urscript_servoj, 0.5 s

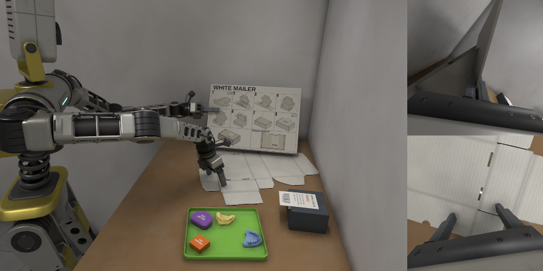R joints 86 -3 -124 45 101 -47 31, 605 3 18, 30 11 -95, 33 -94 0, 90. L joints 38 33 -18 58 127 -27 -60, 697 331 181, 92 -39 3, -35 -80 49, 3. Torso joints 468. Base. Camera 336 -946 641, 21 89 -41, 97 -23 -1
servoj([1.4947, -0.0559, -2.1628, 0.7936, 1.7690, -0.8235, 0.5459]) # right
rq_move(46) # right
servoj([0.6589, 0.5831, -0.3197, 1.0141, 2.2224, -0.4699, -1.0461]) # left
rq_move(248) # left
set_torso([0.468])
set_base([0.000, 0.000, 0.0000])

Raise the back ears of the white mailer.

servoj([1.6003, 0.0183, -2.1837, 1.3396, 1.4126, -0.8353, 1.1990]) # right
servoj([0.6537, 0.5705, -0.2991, 1.0100, 2.2316, -0.4788, -1.0715]) # left
rq_move(254) # left
